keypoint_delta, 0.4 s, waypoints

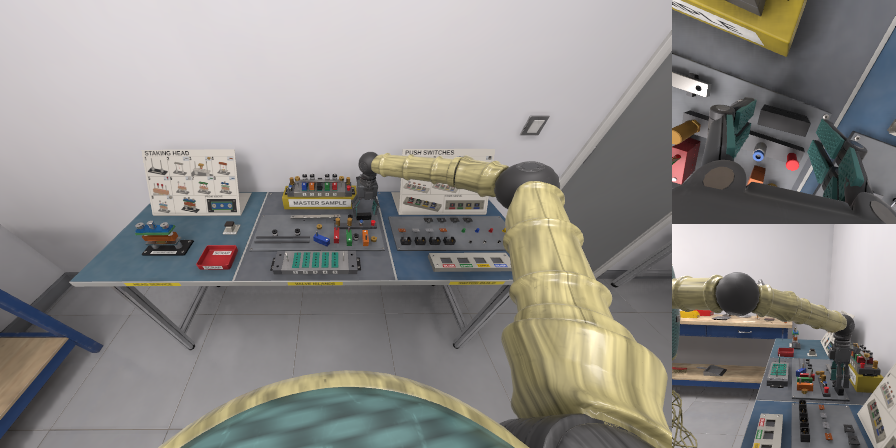R 129 633 795, 0 100 1, 100 0 7, 79. Head -10 42. Camera 684, 0 67 74, 100 0 0

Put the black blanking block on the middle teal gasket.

R499512501
